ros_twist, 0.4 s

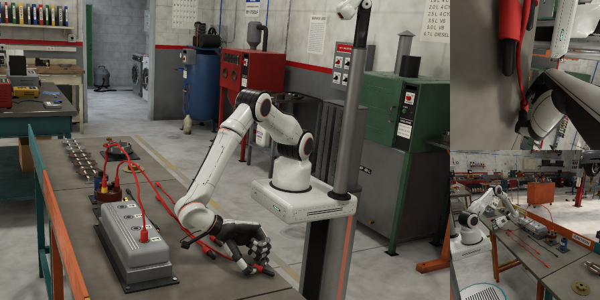R 393 368 887, -35 72 -60, -88 -48 -5, 15, tips 24 39 154, 25 89 157, 9 62 106, -14 57 94, -30 56 85. Base. Camera 1099 1468 1622, -43 -86 -26, -90 43 6

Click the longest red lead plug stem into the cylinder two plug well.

twist: {linear: {x: 0.000, y: 0.000, z: 0.000}, angular: {x: 0.00, y: 0.00, z: 0.00}}
gripper: {position: 0.013}
thumb: {thumb_x: 0.000, thumb_y: 0.000, thumb_z: 0.000}
index: {index_x: 0.003, index_y: -0.011, index_z: 0.001}
middle: {middle_x: 0.000, middle_y: 0.000, middle_z: 0.000}
ring: {ring_x: 0.000, ring_y: 0.000, ring_z: 0.000}
little: {little_x: 0.000, little_y: 0.000, little_z: 0.000}
cmd_vel: {linear: {x: 0.000, y: 0.000}, angular: {z: 0.000}}
